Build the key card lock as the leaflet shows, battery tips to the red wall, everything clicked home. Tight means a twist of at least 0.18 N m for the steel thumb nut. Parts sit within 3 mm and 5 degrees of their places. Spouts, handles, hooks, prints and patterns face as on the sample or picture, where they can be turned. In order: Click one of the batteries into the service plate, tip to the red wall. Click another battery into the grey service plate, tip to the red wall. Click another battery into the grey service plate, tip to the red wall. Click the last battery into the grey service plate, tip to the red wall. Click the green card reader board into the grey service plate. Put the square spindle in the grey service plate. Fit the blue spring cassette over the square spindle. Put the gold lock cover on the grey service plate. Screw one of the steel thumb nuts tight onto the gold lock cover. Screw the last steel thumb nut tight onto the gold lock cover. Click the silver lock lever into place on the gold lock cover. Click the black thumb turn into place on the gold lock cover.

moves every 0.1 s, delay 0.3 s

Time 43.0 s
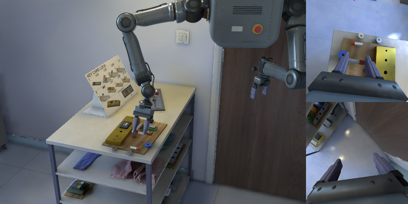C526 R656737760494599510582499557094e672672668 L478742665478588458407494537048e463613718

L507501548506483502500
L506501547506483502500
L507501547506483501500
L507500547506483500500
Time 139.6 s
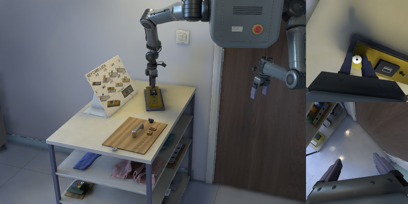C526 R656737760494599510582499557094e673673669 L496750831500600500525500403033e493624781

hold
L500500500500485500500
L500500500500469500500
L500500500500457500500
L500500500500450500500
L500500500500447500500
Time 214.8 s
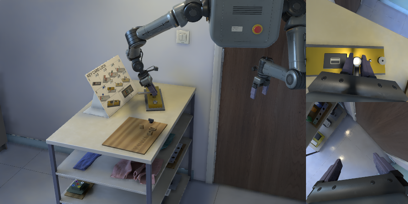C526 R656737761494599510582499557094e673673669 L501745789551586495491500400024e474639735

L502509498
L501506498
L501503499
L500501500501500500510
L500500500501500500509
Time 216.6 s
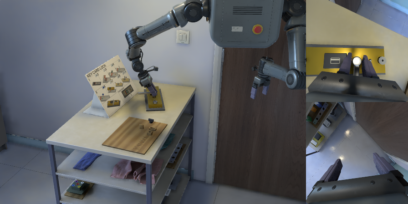C526 R656737760494599510582499557094e673673669 L501745789550586496491500400033e474639735

L499477494505508501500
L499485490508513503495
L499492488509515504500
L499495488509515504500
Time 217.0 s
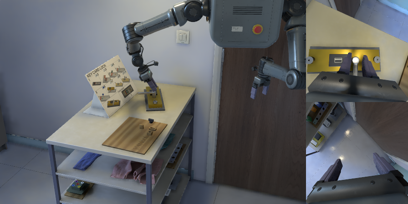C526 R656737760494599510582499557094e673673669 L500735789549587496488502401033e470632733

L499497488509516504500
L498498489509516504500
L499499488509516504500
L499499488508516505500
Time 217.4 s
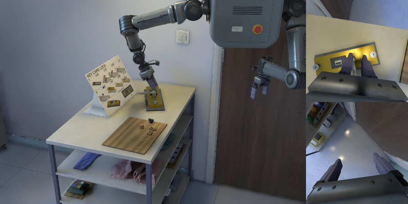C526 R656737760494599510582499557094e673673669 L500732783542591498462515409028e465618729

L498500488507516505500
L498500488507516504500
L499500488507516504500
L498500488507516505500
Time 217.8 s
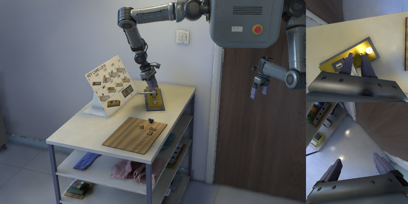C526 R656737760494599510582499557094e673673669 L499731778536593499442522421028e464611730

L498501488507517505500
L498501488506517505500
L499500488506516505500
L499500488506516505500
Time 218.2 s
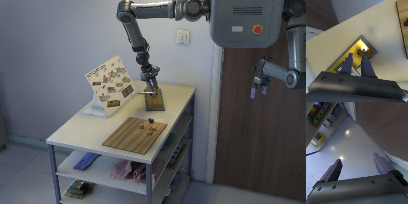C526 R656737760494599510582499557094e673673669 L498731773530595501423525441028e463603732

L498500488505517505500
L498500488505517506500
L498500488505517506500
L499501488504517505500
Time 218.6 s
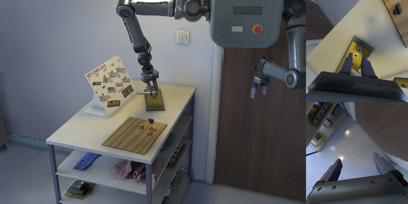C526 R656737760494599510582499557094e673673669 L498732767523597503409523465028e463598734

L499500489504517505500
L498500488504517506500
L498500488503517506500
L499500488503517506500
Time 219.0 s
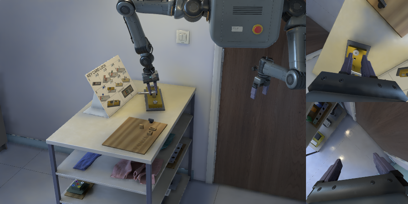C526 R656737760494599510582499557094e673673669 L497732762515599505401515495028e464594736

L499500488503517506500
L498501488502517506500
L498501488502517506500
L499500488502518506500
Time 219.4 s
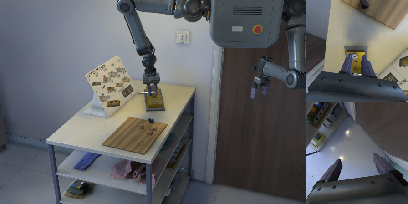C526 R656737760494599510582499557094e673673669 L496732756507599508403505522028e464592737

L499500488501518506500
L498500488501517507500
L498500488501517507500
L499500488501517506500
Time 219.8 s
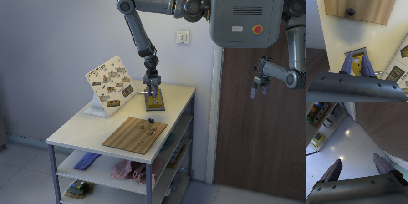C526 R656737760494599510582499557094e673673669 L496732752501600509411497545028e464592737

L499500488500517506500
L498500488500517507500
L498500488500517507500
L498500488499517507500
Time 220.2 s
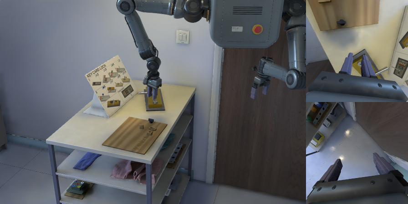C526 R656737760494599510582499557094e673673669 L495732746494599511426488566028e464593737

L499499489499517507500
L499499488499517507500
L498500488498517507500
L498500488498517508500
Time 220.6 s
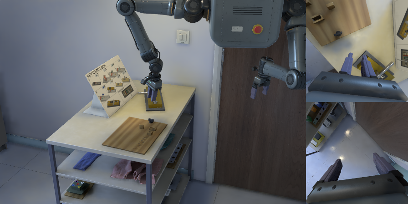C526 R656737760494599510582499557094e673673669 L494732741486598513448482583028e464595736

L498500488498517508500
L499500487497517507500
L499501489497517507500
L498501489497517508500
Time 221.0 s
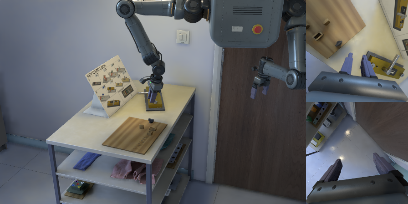C526 R656737760494599510582499557094e673673669 L493731736479597515474479594028e463598734

L498503488497516508500
L499504488496516508500
L499505488496517508500
L498507488496517508500
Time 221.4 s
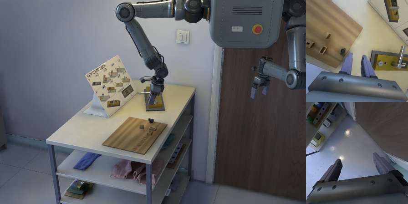C526 R656737760494599510582499557094e673673669 L492732730472594517501483598028e463603729

L498511488495516508500
L499516489495516508500
L499523491496514507500
L499528492497510505500
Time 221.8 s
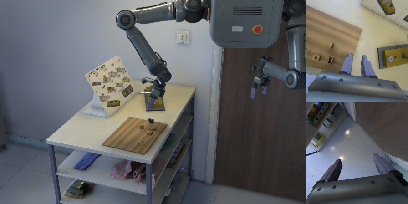C526 R656737760494599510582499557094e673673669 L492735725465592519527491596028e463610721

L500524496498506503500
L500516499
L500509500
L500504500
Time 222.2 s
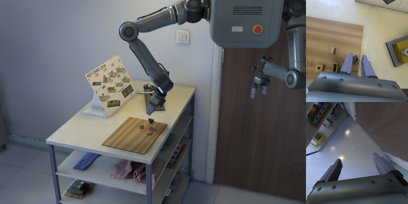C526 R656737760494599510582499557094e673673669 L491745721460589520544499590028e466622709

L500502500
hold
hold
hold
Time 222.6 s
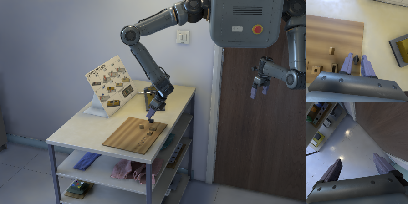C526 R656737760494599510582499557094e673673669 L491749721460589520545500589028e468626706

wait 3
L500502500
L500506500500499500500
L500510500
L501512500500499500500
L500510500
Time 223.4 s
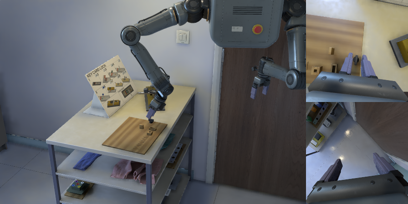C526 R656737760494599510582499557094e673673669 L491750721460589520545500589028e468627706

L500507501
hold
L500501500
L500500499500500500472
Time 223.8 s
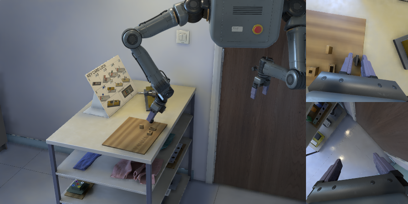C526 R656737760494599510582499557094e673673669 L491754721460589520544500590028e470630704

hold
hold
hold
hold
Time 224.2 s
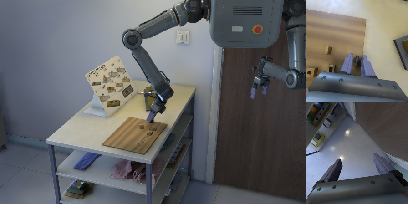C526 R656737760494599510582499557094e673673669 L491755721459589520544500590028e470631704

hold
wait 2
L500495500
L500488501
L500478503500502500500
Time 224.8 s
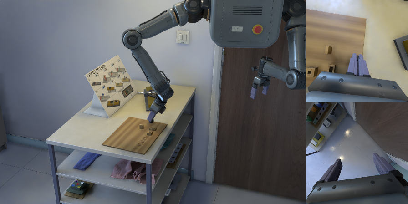C526 R656737760494599510582499557094e673673669 L491755721460589520544500590007e470631704

L501469507499504500500
L502464516499508499500
L503465525498512498500
L503473531498515498500
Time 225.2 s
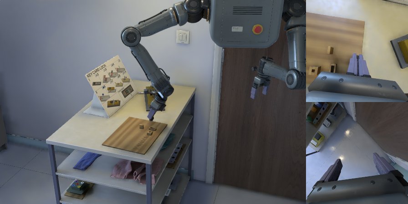C526 R656737760494599510582499557094e673673669 L491749722460589520545500589007e468627706

L504483534499517498500
L505491535499518498500
L504496534499518498500
L504498534499518498500
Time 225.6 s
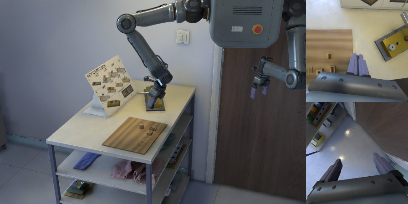C526 R656737761494599510582499557094e673673669 L493735731466591524559501580007e463613719

L504500534500518499500
L505500534501518500500
L505500534501517500500
L504501534501517500500
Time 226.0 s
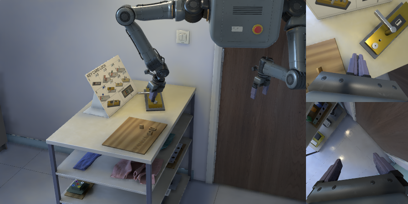C526 R656737760494599510582499557094e673673669 L495732747476592531579501561007e463605727

L504502534502518500500
L504505534502518500500
L504509533502517500500
L504515529503514501500
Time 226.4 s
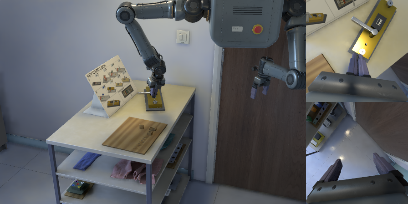C526 R656737760494599510582499557094e673673669 L497732762485591538593500537007e463604730

L503519522503511501500
L502517512501507500500
L501513505500503500500
L500508501
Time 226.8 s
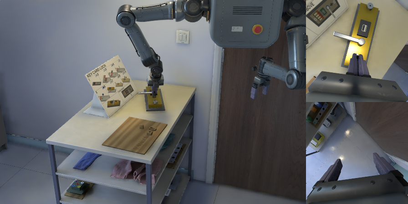C526 R656737761494599510582499557094e673673669 L499737776495590543599500513007e463609727

L500505500
hold
hold
hold
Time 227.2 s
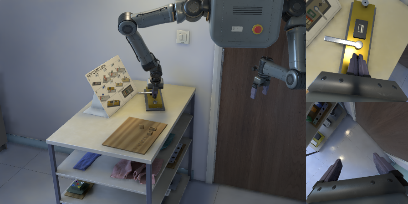C526 R656737760494599510582499557094e673673669 L499743780497589545600500506007e464617724

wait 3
L500501499
L499502499
L499504499501500500500
L500505500
L501505500
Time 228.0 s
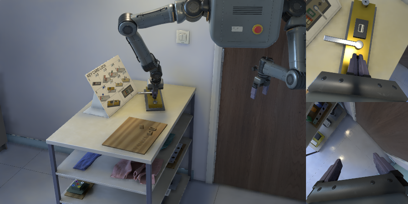C526 R656737760494599510582499557094e673673669 L499743780497589545600500506007e464618723

L500504500
L500505500
L500505500
L500505499
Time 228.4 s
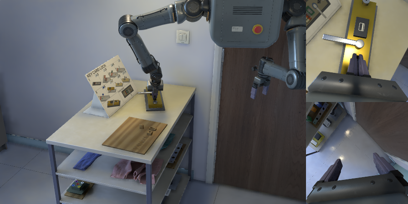C526 R656737760494599510582499557094e673673669 L499745779497589545600500506007e465620722

L501506499
L501508498
L502510498
L502512497
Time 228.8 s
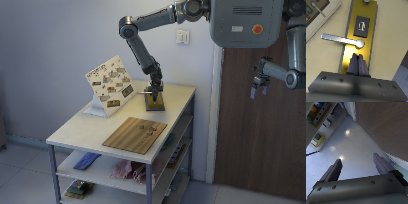C526 R656737760494599510582499557094e673673669 L499747779497589546600500506007e465621721

L502513497
hold
L502501499500500500500
L501500500499500500500
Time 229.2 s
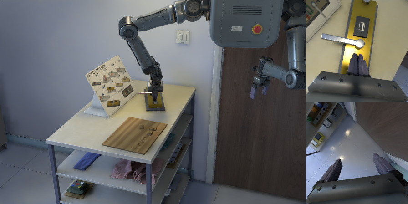C526 R655737761494599510582499557094e673673669 L499747780497589546600500506007e465622721

hold
R500500500
hold
hold
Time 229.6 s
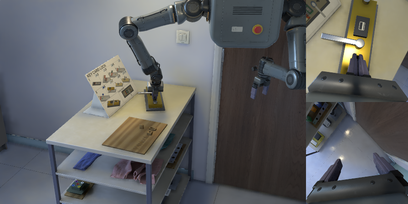C526 R656737760494599510582499557094e673673669 L499747779497589546600500506007e465621722

L500501500500500500510
hold
hold
hold
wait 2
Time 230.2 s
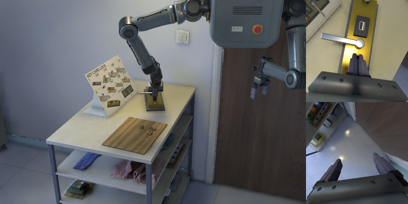C526 R656737760494599510582499557094e673673669 L499747779497589545600500506007e465621722

hold
L499496500
L500492499
L500484500
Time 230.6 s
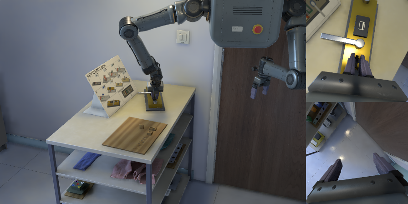C526 R656737760494599510582499557094e673673669 L499747779497589545600500506017e465622721

L500476500
L501468499
L504462495500500500540
L509460489500500500540
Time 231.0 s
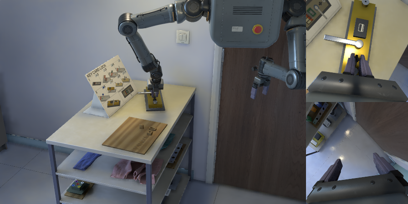C526 R656737760494599510582499557094e673673669 L499742779497589545600500506017e464617723

L515461483500500500540
L517466481500500500540
L516473482500500500540
L512482486500500500540
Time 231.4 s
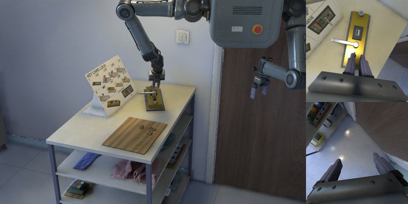C526 R656737760494599510582499557094e673673669 L502725776497589545600500506017e463599733

L508489491500500500540
L504494496500500500538
hold
hold
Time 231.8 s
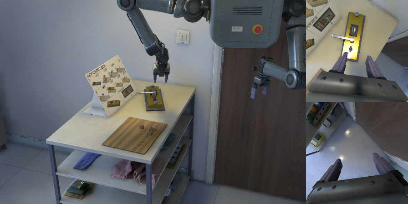C526 R656737760494599510582499557094e673673669 L508714769497589545600500506057e465589739

hold
hold
hold
hold
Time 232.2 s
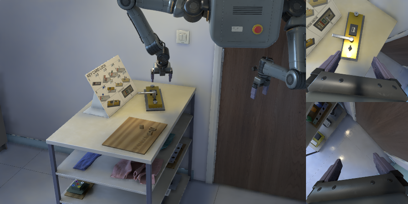C526 R656737760494599510582499557094e673673669 L509713768497589545600500506094e465588739

hold
hold
hold
hold
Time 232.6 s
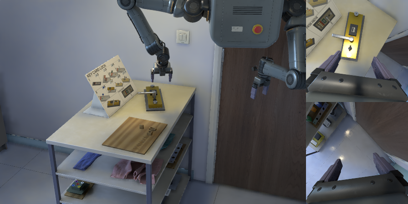C526 R656737760494599510582499557094e673673669 L509713768497589545600500506094e465588739

hold
hold
hold
hold
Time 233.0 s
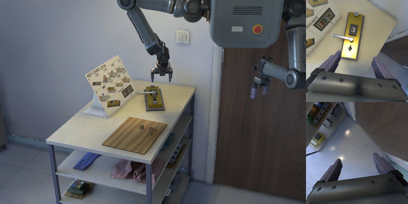C526 R656737760494599510582499557094e673673669 L509713768497589545600500506094e465588739

done
